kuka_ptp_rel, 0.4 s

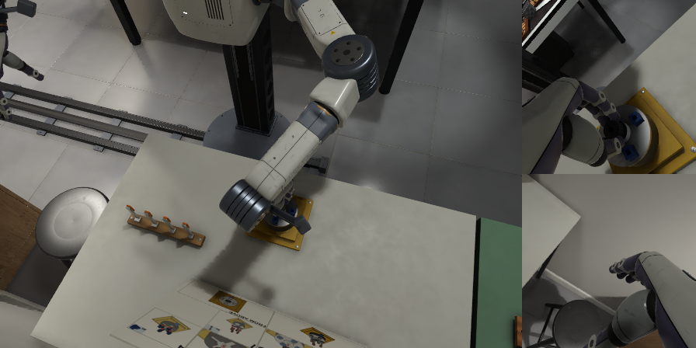R joints 96 58 -69 112 -107 91 -129, 541 -253 290, 0 0 -100, 100 0 0, 96, tips 15 -12 123, 21 106 124, 4 106 125, -13 107 122, -28 104 102. L joints 97 38 -111 65 113 -112 -163, 539 337 88, 0 -1 -100, 99 -14 0, 18, tips 15 -29 124, 24 -62 126, 6 -63 125, -10 -43 56, -22 -42 51. Torso joints 628. Camera 850 448 834, -44 -21 -87, -32 94 -7

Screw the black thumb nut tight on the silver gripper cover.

R: PTP_REL {A1 0.02, A2 -0.08, A3 -0.02, A4 -0.01, A5 -0.02, A6 0.05, A7 0.05}
L: PTP_REL {A1 -0.72, A2 0.50, A3 0.99, A4 -1.48, A5 2.34, A6 0.16, A7 4.29}
L: GRIP(21.1)
L: SET_thumb({thumb_x 0.6, thumb_y 17.8, thumb_z 5.0})
L: SET_index({index_x 1.3, index_y -9.2, index_z 2.1})
L: SET_middle({middle_x -0.7, middle_y -8.9, middle_z 2.7})
